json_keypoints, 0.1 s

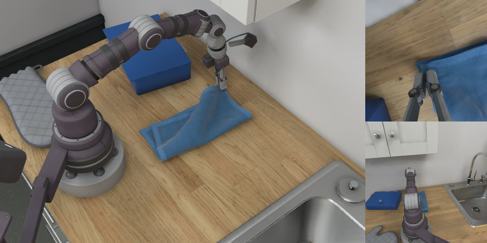R 277 273 53, 10 10 -99, 60 -80 -2, 3. Camera 352 -636 902, -13 66 -74, 99 16 -3
{"arm": {"points": [265.2, 260.7, 171.3, 270.6, 281.9, 52.8, 284.3, 263.8, 52.3]}}

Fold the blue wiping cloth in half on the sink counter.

{"arm": {"points": [265.1, 261.2, 170.1, 270.2, 282.5, 51.5, 284.2, 264.1, 51.1]}}
